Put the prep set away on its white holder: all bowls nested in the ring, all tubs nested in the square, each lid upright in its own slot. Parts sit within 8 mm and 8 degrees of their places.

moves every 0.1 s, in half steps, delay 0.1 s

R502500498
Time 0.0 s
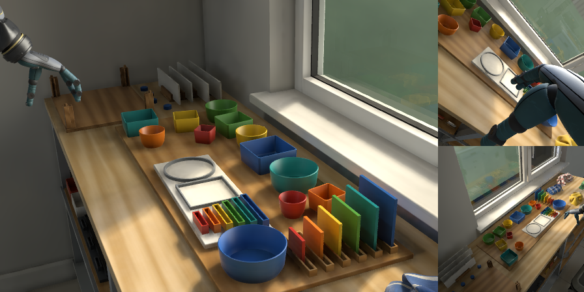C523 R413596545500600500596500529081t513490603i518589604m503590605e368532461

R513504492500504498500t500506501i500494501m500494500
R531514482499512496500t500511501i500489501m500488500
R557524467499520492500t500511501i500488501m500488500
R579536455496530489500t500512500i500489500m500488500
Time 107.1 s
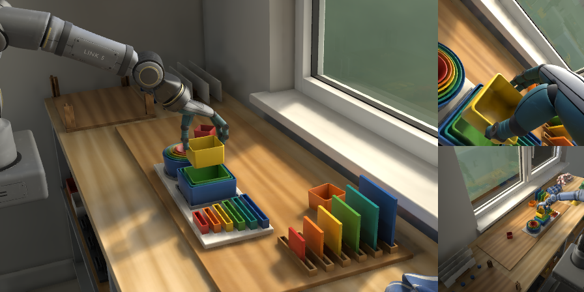C523 R492627548503600501595497532069t513501605i518582605m503583605e395551525

hold
hold
Rt501513500i499492501
hold
hold
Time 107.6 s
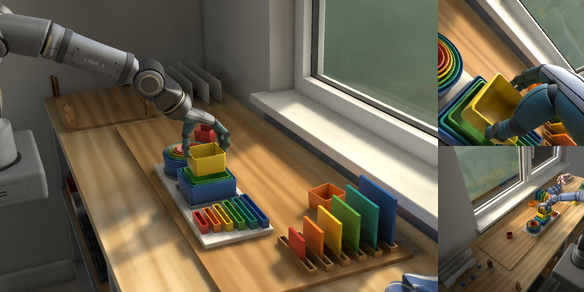C523 R492629545503600501594497533069t513501605i518582605m503583605e396553522

hold
R500500502
hold
R500500502
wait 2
R502502500500500502500
R502506500
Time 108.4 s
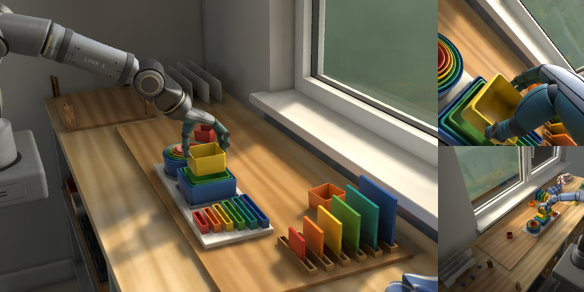C523 R492629546503600501594497533069t514501604i517582605m503582605e396553522

R502516500502500502500
R500526500
R500534498500498500500
R500538498
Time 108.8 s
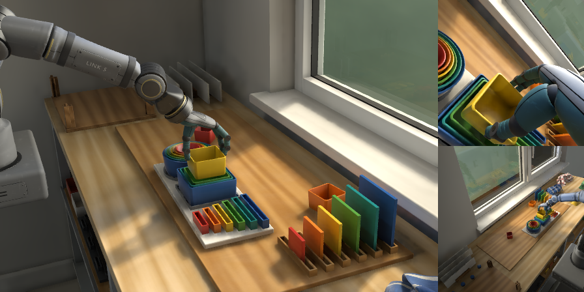C523 R493632545502600502594498533069t514501604i517582605m503582605e397555522

R500536498500498500500
R500532500500498500500
R500520500
R500508500
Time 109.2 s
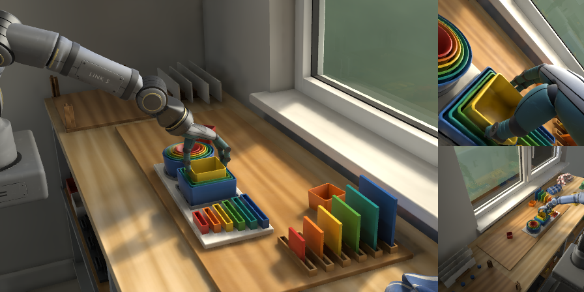C523 R492639545502600502594498534069t514501604i517582605m503582605e399557521

hold
hold
Rt500507501i500496501m500497501
R500500500500502500500t500501500i500499500m500499500
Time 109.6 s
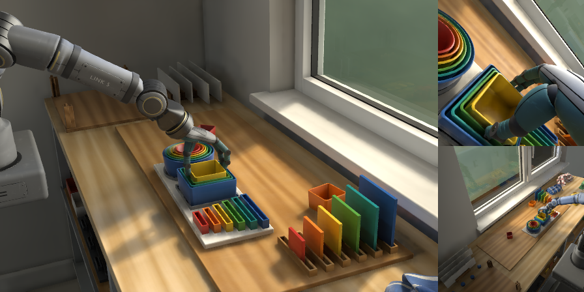C523 R492640545502600502594498534069t514501604i517582605m503582605e399558521

Rt500499500i500501500m500501500
R500496502t500499500i500502500m500502500
R498478509t500498500i500503500m500503500
R492462522t500498500i500503500m500503500
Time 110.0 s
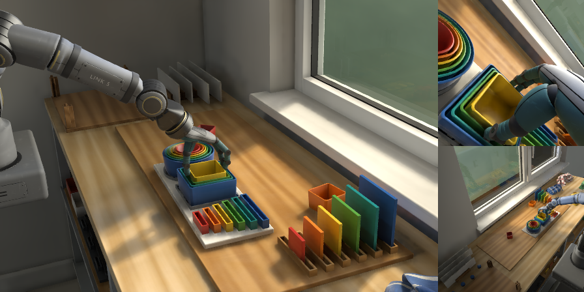C523 R492640545502600502594498534073t513498604i517584605m503584605e399557521

R479460551t500492499i500504499m500505499
R468470579i500502500m500503500
R466482583t500495500m500501500
R472490568i500499500
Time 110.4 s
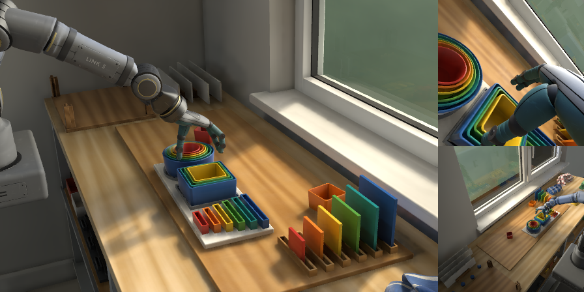C523 R488633555502600502594498534081t513491603i517588604m503588605e397551526

R483496540
hold
hold
hold
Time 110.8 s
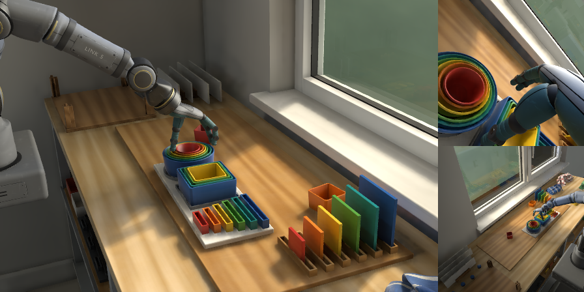C523 R485632562502600502594498534081t513491604i517587605m503588605e395546532

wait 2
B500498500
B500492500
B500482500
B500473500
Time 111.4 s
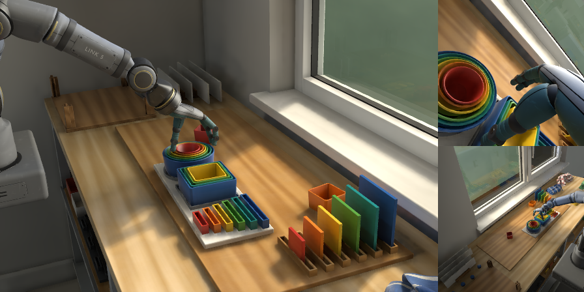C523 R486632561502600502594498534081t513491604i517587604m503588605e396547531

B500464500
B500456500
B500448499
B500442499
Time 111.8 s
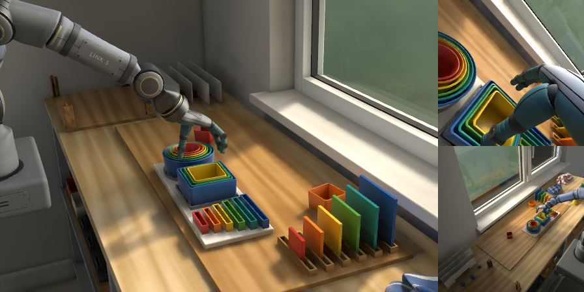C523 R491632548502600502594498534081t513491604i517587604m503588605e401547518

B500438500
B500434500
B500431500
B500429499
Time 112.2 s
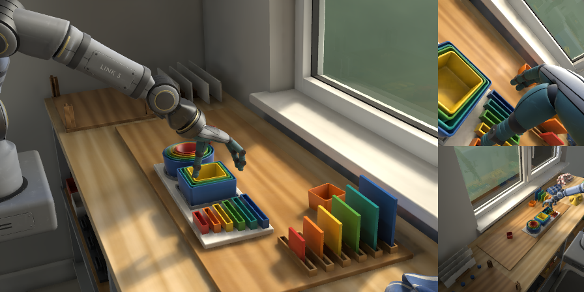C523 R501632523502600502594498533081t513491604i517587604m503588605e411547493

B500429499
B500431500
R500500502 B500434500
B500437500
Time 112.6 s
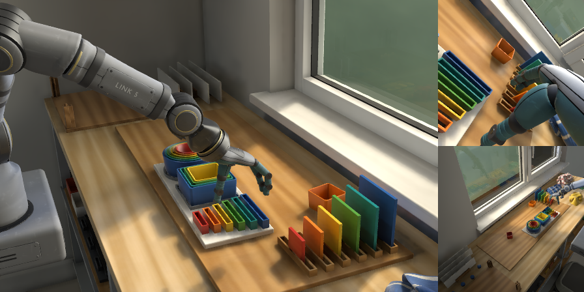C523 R513632495502600502594498533081t513491604i517587604m503588605e423547466

B500442500
B500449500
B500456499
B500464499
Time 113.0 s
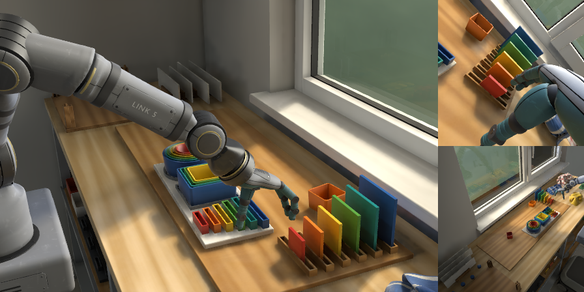C523 R522632472502600502594498533081t513491604i517587604m503588605e432547443

B500473500
B500483500
B500492500
hold
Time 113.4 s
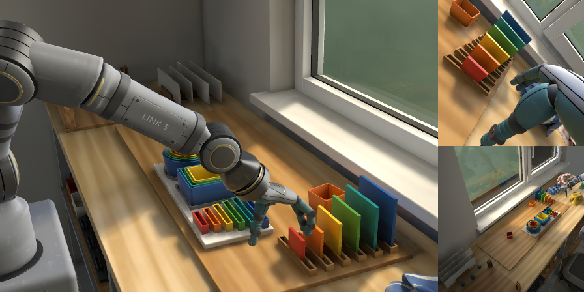C523 R527632461502600502594498533081t513491604i517587604m503588605e437547431

hold
hold
hold
R510500523500498500500t499504501i500497501m501498500
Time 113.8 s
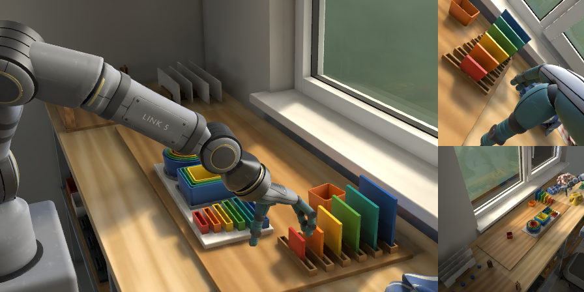C523 R527632461502600502594498533081t513491604i517587604m503588605e437547431

R523498547500496500500t499505501i500496501m501499500
R536498577500494500500t500510502i500492501m500497500
R546498595500492500500t500502500i500498500m500499500
R551498611500490500500t500506501i500496501m500497500
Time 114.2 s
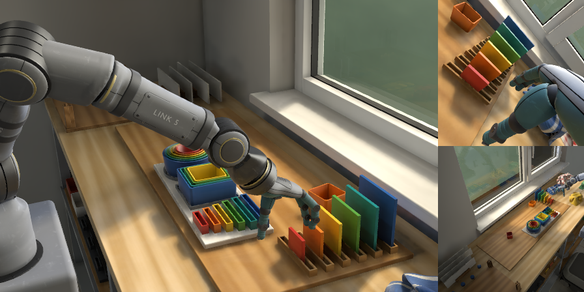C523 R530632468501600502594498535076t513496605i517583605m504586605e441547434

R553498614500490500500t500497499i500503500
R553498614500490498500
R553498614500490498500
R553498614500490498500
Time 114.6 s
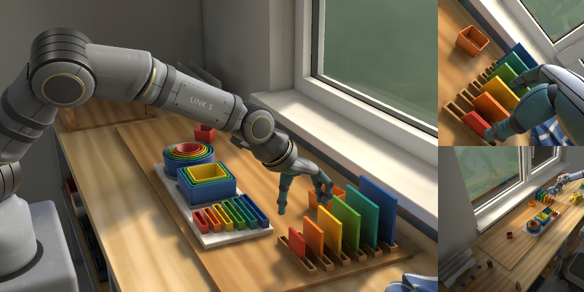C523 R540632488501600502591499541073t513497605i517582606m504584605e452553445

R554498616500490498500
R553500614500490498500
R553506614500490498500
R552522606500492498500
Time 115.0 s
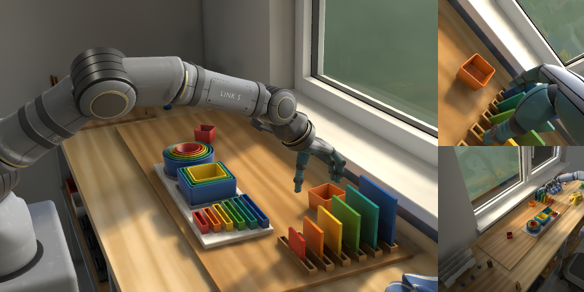C523 R550632510501600501588499547075t513495604i517583606m504584605e462564457

R546540595500492498500
R532554565
R519554535502496498500
R508536513502498498500
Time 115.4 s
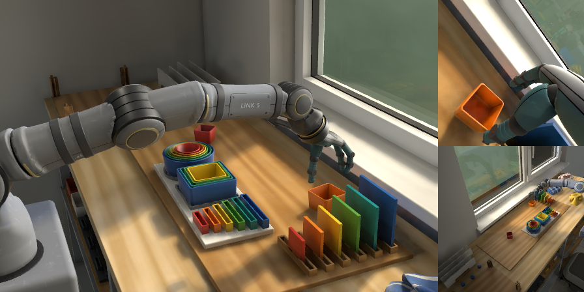C523 R559638528501600500586499552075t513495604i517583606m504584605e468584474

hold
hold
hold
hold
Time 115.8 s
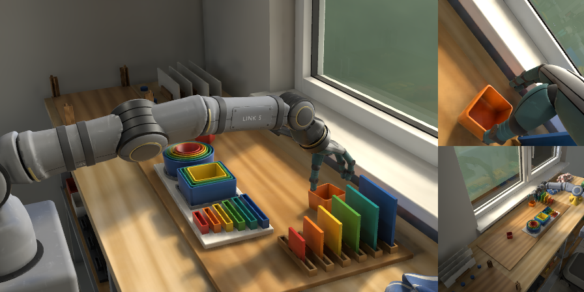C523 R560643529502600501585498552075t513495604i517583606m504584605e469589477

hold
R502498498
R501498496
hold
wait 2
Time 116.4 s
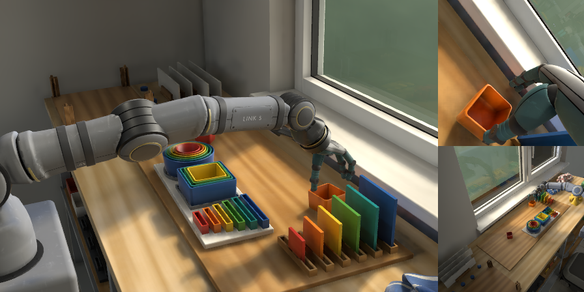C523 R560643529502600501585498552075t513495604i517583606m504584605e469589477

R496512499
R494524499
R494532499
R498530498
R498520498
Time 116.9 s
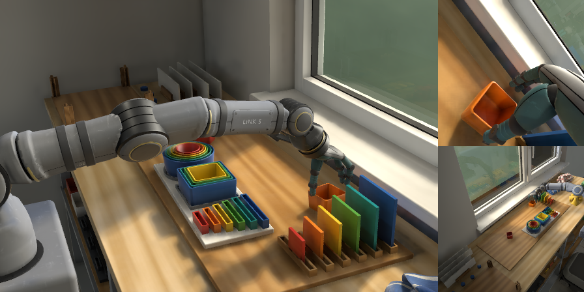C523 R559646529502600501585498552075t513495604i517583606m504584605e469589476

hold
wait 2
Rt500504500i500498500m500497500
Rt500506500i500496500m500495500
Rm500495500
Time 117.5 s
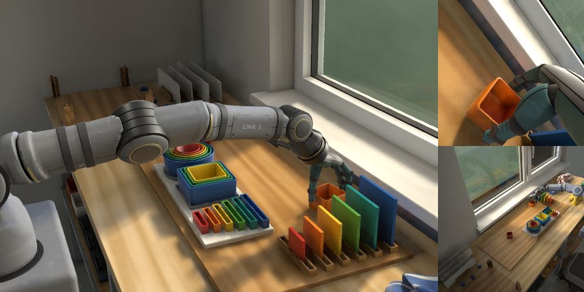C523 R559649529502600501585498552075t513496604i517583606m504583605e469589475

Rt500505500i500497500m500495500
Rt500506500i500497500m500495500
Rt500506500i500497500m500495500
Rt500506500i501497500m500495500
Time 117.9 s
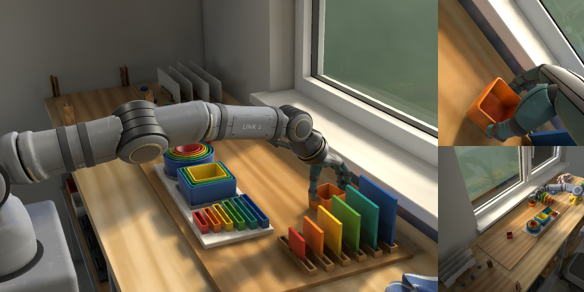C523 R559649529502600501585498552062t513503604i517578606m504577605e469589475

Rt499500500i501497500m499500500
Ri501500500
Rt500506500i500499500m500498500
Rt501512500i499497500m500496500
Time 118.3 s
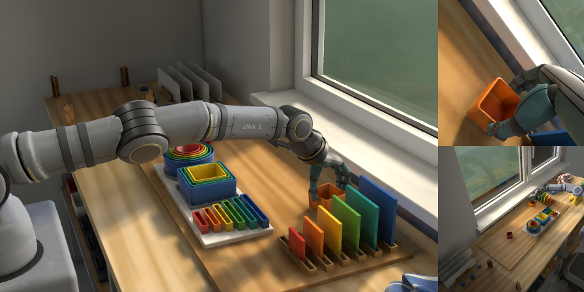C523 R559649529502600501585498552060t513503604i518576606m503576605e469589475

Rt501515500i499493501m501495500
R500496500
R500482500i500492500m500493499
R494464501
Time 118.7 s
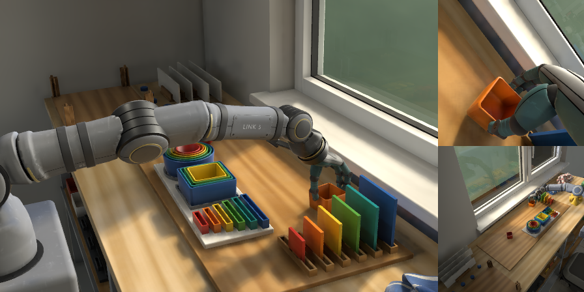C523 R559649529502600501585498552057t513507605i517576606m503576605e469589475

R471446507500502500500
R444436514500506500500e479398471
R412440520498508500500
R393450524498510500500
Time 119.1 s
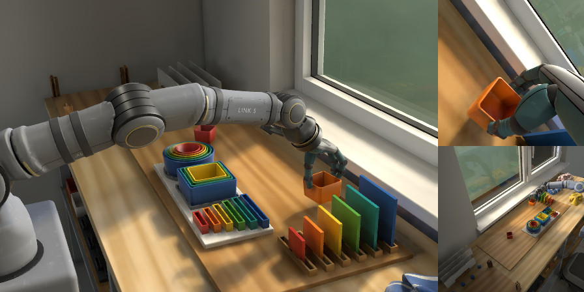C523 R554641530502600501586498551057t513506605i518575605m503575605e467579473

R381462526500510500500
R377468527500512502500
R377470527500512502500
R377470527498512502500
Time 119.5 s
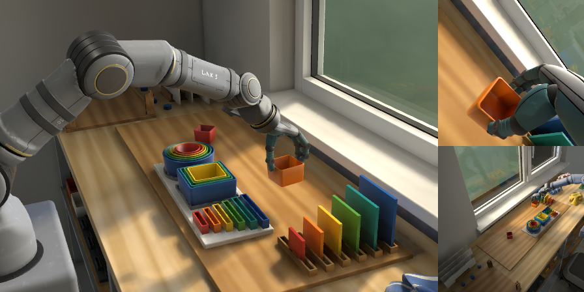C523 R534633535503600501589497545057t513506605i518575605m503575605e455557473

R377470529498510500500
R379472528498510500500
R381480530500510500500m501495500
R389490526500510502500e444472504
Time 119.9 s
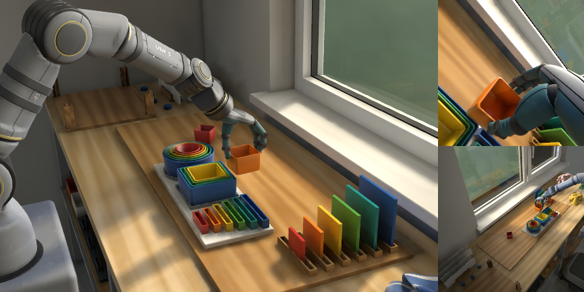C523 R511628541503600500592497539057t513506605i518575605m503575605e439545477

R415506522
R445520512498504502500
R473520507
hold
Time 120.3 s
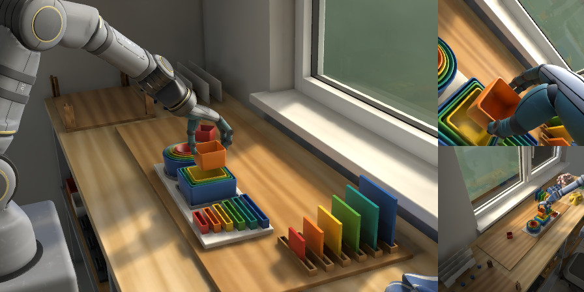C523 R494628545502600500594498535057t513506605i518575605m504576605e431541478

hold
R500498500500500500500
hold
hold
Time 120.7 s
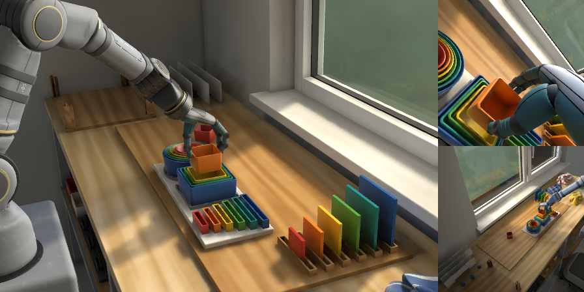C523 R493629545502600500594498534057t513506605i518575605m504576605e431541479

R503502495500502500500
R502506491502504502500
R502516491
R501524494
R502532498500498500500
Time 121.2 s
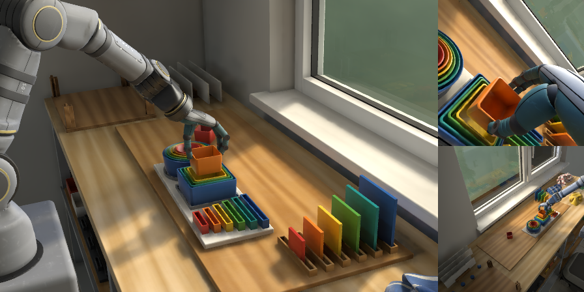C523 R493630545502600501595498533057t513506605i518575605m504576605e431541479

R502536498
R500534498
R500530498500498500500
R500518498
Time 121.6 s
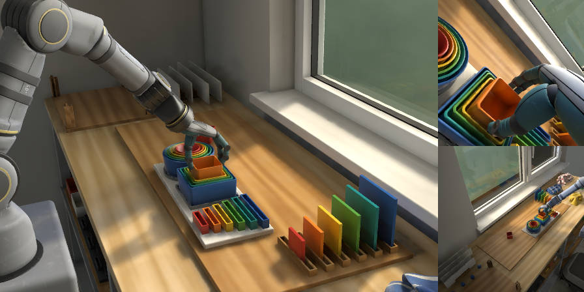C523 R493637544502600500594498533057t513506605i518575605m504576605e433543481

hold
hold
hold
Rt501507500i499497500m500497500
R502498500500502500500t500499500i500499500m500499500
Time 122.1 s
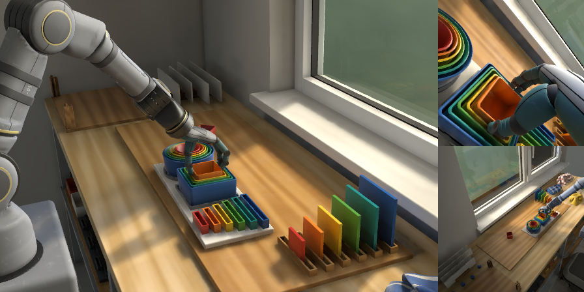C523 R493639544502600500594498534057t513506605i518575605m504576605e433543482

Ri500501500m500501500
Rt500498500i500502500m500502500
R500486500t500499500i500503500m500503500
R502474498t500498500i500503500m500503500
